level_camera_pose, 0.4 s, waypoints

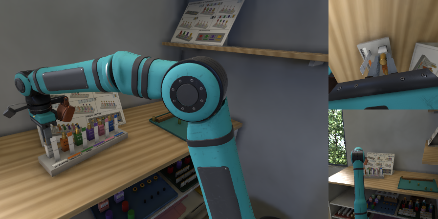R -430 385 566, 0 100 -1, -79 0 61, 19. Camera 488, 2 38 92, 100 -5 0
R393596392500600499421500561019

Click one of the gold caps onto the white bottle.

R393595392499600500421500561000
